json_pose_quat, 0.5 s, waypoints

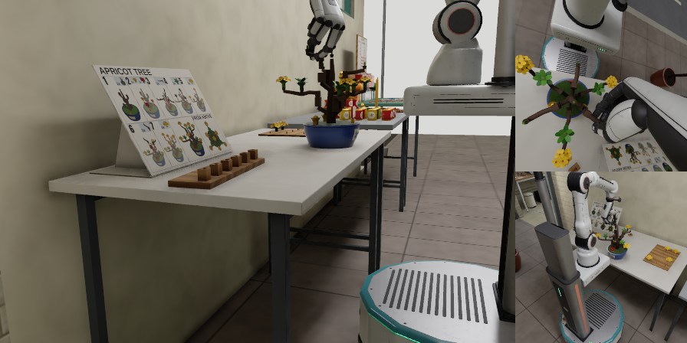R 471 70 1047, 50 -18 -85, -73 44 -52, 7, tips 21 51 176, 33 80 178, 9 79 178, -14 61 80, -31 60 72. Base. Camera 70 1471 945, 39 -90 -19, -92 -39 -2
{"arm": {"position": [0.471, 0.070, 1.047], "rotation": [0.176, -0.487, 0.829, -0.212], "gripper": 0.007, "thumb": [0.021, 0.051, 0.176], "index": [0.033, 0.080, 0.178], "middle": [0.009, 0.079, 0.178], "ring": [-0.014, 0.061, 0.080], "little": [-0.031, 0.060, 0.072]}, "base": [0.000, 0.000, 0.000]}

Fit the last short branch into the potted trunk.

{"arm": {"position": [0.467, 0.073, 1.039], "rotation": [0.176, -0.468, 0.834, -0.234], "gripper": 0.000, "thumb": [0.024, 0.075, 0.167], "index": [0.031, 0.066, 0.173], "middle": [0.008, 0.069, 0.173], "ring": [-0.014, 0.061, 0.079]}}
